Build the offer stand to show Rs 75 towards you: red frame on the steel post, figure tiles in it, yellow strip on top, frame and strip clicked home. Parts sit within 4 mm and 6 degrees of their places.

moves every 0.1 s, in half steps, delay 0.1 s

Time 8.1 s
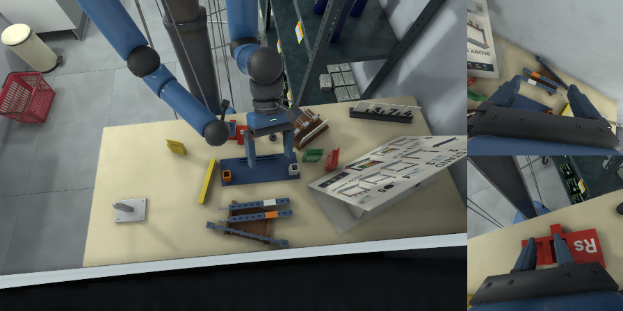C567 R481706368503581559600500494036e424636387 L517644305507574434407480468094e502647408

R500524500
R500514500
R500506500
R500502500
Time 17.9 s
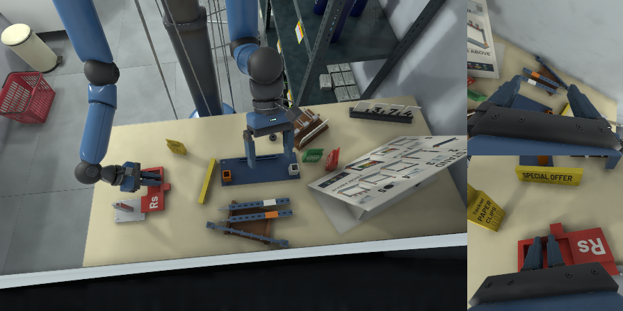C567 R420708314566574509514499401014e388642385 L517644305507574434407480468094e502647408

R491442493467482506500
R487442488455476509500
R484448484446472514500
R480454482443472520500
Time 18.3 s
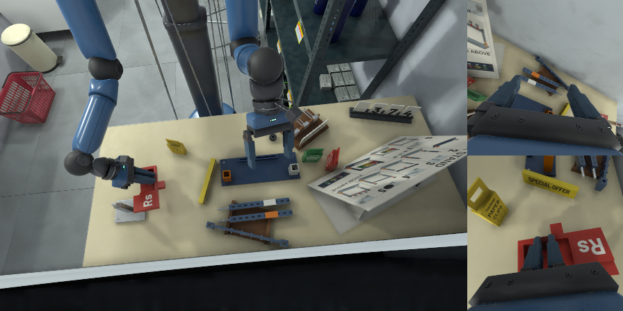C567 R417696312561580497529474408014e389645394 L517644305507574434407480468094e502647408

R476456479445472524500
R474458477447472526500
R471458475448472528500
R469460474450472533500
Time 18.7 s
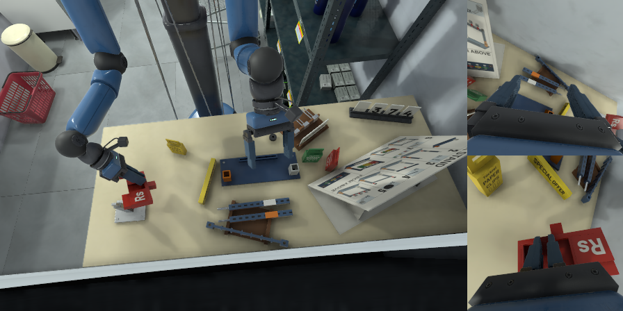C567 R412686307548584474555448434014e390647402 L517644305507574434407480468094e502647408

R467462472452472537500
R465464472455472541500
R461464471457472543500
R459466469461472544500
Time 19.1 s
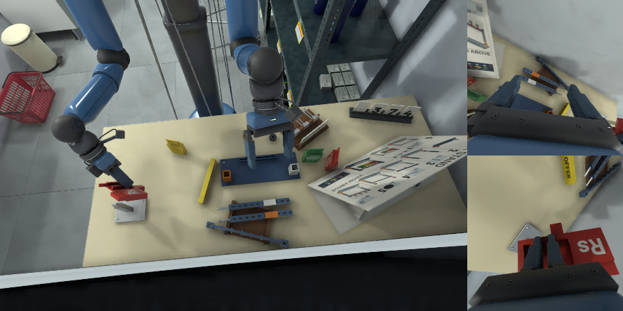C567 R404678301531583453581451468014e391648406 L517644305507574434407480468094e502647408

R459468469463474546500
R457472469466474550500
R455476469470474551500
R455490469477478542500
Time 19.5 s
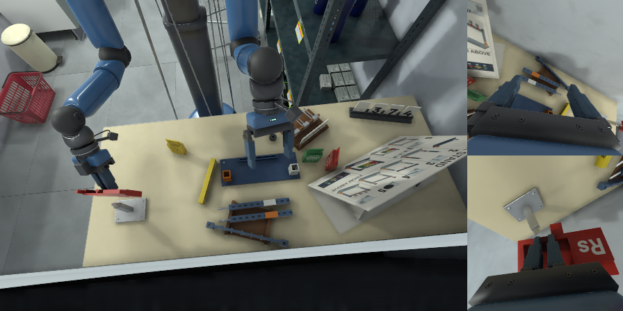C567 R394671294513576436598480497014e391648408 L517644305507574434407480468094e502647408

R459506473484484530500
R476514483492492517500
R493514495
R500508502498500500500
